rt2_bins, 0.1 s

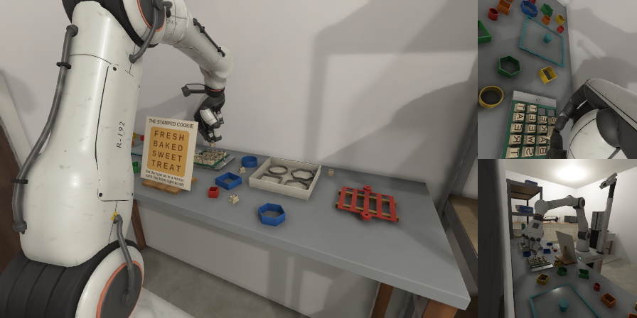R 671 224 894, 5 -21 -98, 46 87 -17, 0, tips 24 51 155, 26 81 157, 9 64 89, -14 60 79, -31 59 72. Base. Camera -25 -268 1189, 81 44 -39, 47 -88 -2

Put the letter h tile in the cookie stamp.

0 133 138 124 126 128 149 255 128 128 128 128 128 128 128 128 128 128 128 128 128 128 128 128 128 128
